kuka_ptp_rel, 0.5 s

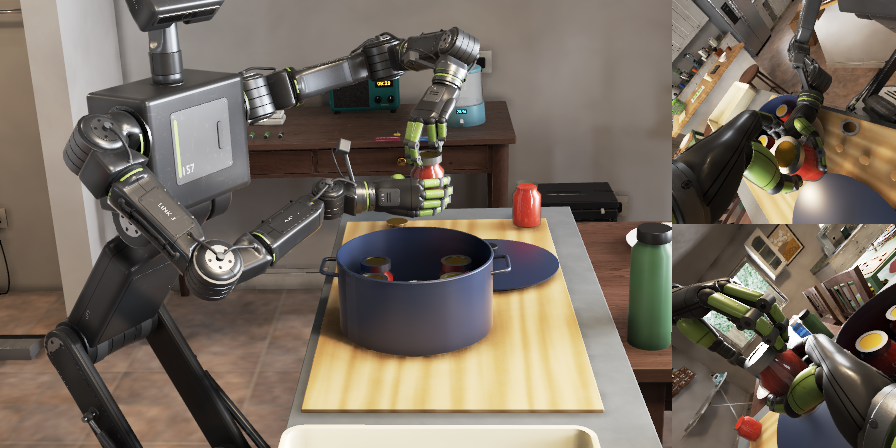R joints 49 -1 -75 93 -23 -41 152, 469 270 1028, 16 99 -7, 99 -15 5, 50, tips 16 11 124, 21 76 125, 3 76 125, -13 78 121, -28 79 109. L joints 107 57 -93 86 130 -84 -60, 463 251 1087, -1 1 -100, 2 100 1, 66, tips 15 -6 124, 24 -87 126, 6 -87 125, -10 -40 60, -22 -41 54. Torso joints 411. Base. Camera 1488 -1437 1634, -56 76 -33, 81 58 -5

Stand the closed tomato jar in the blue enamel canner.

R: PTP_REL {A1 0.02, A2 0.03, A3 0.01, A4 0.05, A5 0.05, A6 -0.01, A7 -0.01}
R: GRIP(34.8)
R: SET_thumb({thumb_x -0.4, thumb_y -1.7, thumb_z 1.0})
L: PTP_REL {A1 8.77, A2 8.81, A3 -7.04, A4 18.66, A5 -19.70, A6 18.27, A7 47.88}
L: GRIP(64.5)
L: SET_ring({ring_x 0.1, ring_y 0.2, ring_z 2.3})
L: SET_little({little_x 0.0, little_y 0.6, little_z 2.9})
